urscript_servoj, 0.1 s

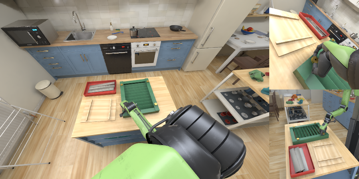R joints -4 3 95 -54 4, 465 -177 54, 0 0 -100, 100 -6 0, 7, tips 12 32 107, 23 64 109, 7 45 69, -10 42 63. Torso joints 920. Base. Head -35 52. Camera 111 -44 818, 51 -35 -79, -57 -82 0
servoj([-0.0698, 0.0469, 1.6592, -0.9437, 0.0785])
rq_move(236)
set_thumb([0.012, 0.032, 0.107])
set_index([0.023, 0.064, 0.109])
set_middle([0.007, 0.045, 0.069])
set_ring([-0.010, 0.042, 0.063])
set_torso([0.920])
set_base([0.000, 0.000, 0.0000])
set_head([-0.6093, 0.9061])

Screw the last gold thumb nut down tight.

servoj([-0.0670, 0.0465, 1.6545, -0.9431, 0.0785])
rq_move(255)
set_thumb([0.018, 0.034, 0.104])
set_index([0.019, 0.058, 0.106])
set_base([0.000, 0.000, -0.0001])
set_head([-0.6082, 0.9060])
